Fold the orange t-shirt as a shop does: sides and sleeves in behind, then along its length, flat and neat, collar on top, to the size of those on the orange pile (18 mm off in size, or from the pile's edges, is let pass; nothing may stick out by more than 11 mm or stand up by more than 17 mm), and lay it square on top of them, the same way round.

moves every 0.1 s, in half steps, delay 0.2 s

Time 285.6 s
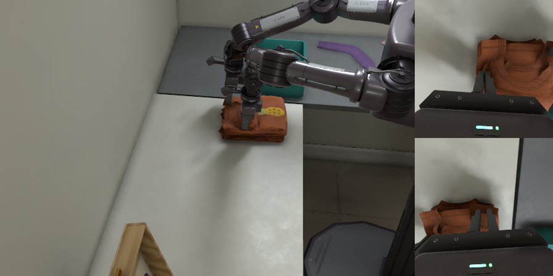C541 R516799643489599490509511599014e595701643 L529798603490599502509499600003e546691538

R504498485
R504500486
R504498486
R502484492
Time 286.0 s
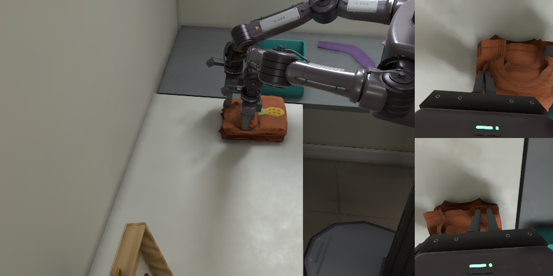C541 R516799640489599491509510599014e595701643 L529798603490599502509499600003e546692538

R504472501502500501508
R513466520507500504500
R520466534511502507517
R522464539512502508500
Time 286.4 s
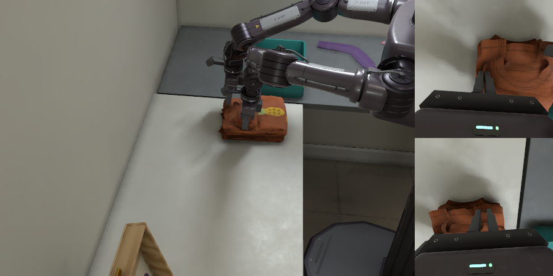C541 R516796639489599491509510599013e595699643 L529798603490599502509499600003e546691538

R522466535512500508500
R513478522509500505500
hold
hold
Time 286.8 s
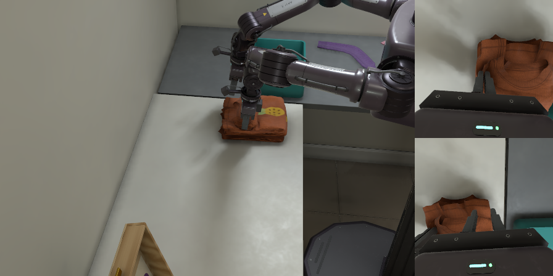C541 R519790646484599499510503599030e601691655 L529798603490599502509499600003e546691538

hold
hold
R526498495500500500503
R548496492500500500506
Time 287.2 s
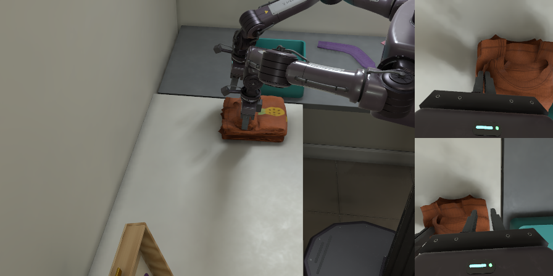C541 R520788648483598502510500600030e601690655 L529798603490599502509499600003e546692538

R556492492
R552494491
R533510492
R514524495
